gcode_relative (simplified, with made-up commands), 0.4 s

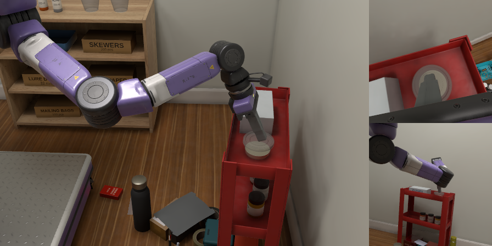R 1013 -128 577, 42 -7 -90, -18 -98 0, 0. Camera 853 -1076 1256, -5 83 -56, 100 6 -1

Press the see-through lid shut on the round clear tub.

G91 G1 X-0.3 Y-0.1 Z3.7 A0.0 B0.0 C0.0 S1.1
